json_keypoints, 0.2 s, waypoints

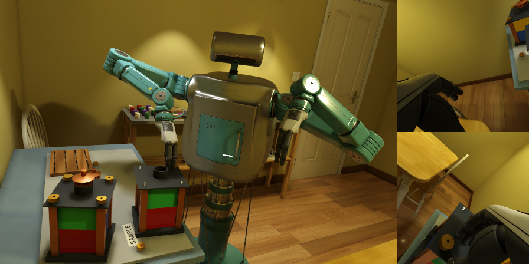R 427 -76 989, 1 0 -100, 76 65 1, 31, tips 15 24 125, 24 70 126, 7 70 125. L 379 285 1100, 0 0 -100, -100 0 0, 96, tips 15 12 123, 21 -106 124, 4 -106 125. Base. Camera 1226 361 1384, -88 -37 -29, -42 90 11
{"right": {"points": [426.7, -76.2, 1108.5, 408.1, -92.3, 988.4, 446.7, -59.3, 988.7], "thumb": [14.8, 23.8, 124.8], "index": [24.3, 69.6, 125.7], "middle": [6.8, 69.6, 125.4]}, "left": {"points": [379.1, 285.4, 1219.9, 321.0, 285.4, 1100.0, 437.0, 285.3, 1099.8], "thumb": [15.1, 12.0, 123.1], "index": [21.2, -105.7, 124.2], "middle": [4.1, -106.2, 125.3]}, "base": [0.0, 0.0, 0.000]}

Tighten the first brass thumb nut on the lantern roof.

{"right": {"points": [426.8, -74.1, 1119.7, 408.0, -92.3, 999.9, 444.3, -56.6, 999.6], "thumb": [14.9, 23.7, 125.0], "index": [24.3, 69.4, 125.6], "middle": [6.8, 69.9, 125.4]}, "left": {"points": [379.3, 285.4, 1219.7, 321.1, 285.4, 1099.8, 437.1, 285.3, 1099.7]}}
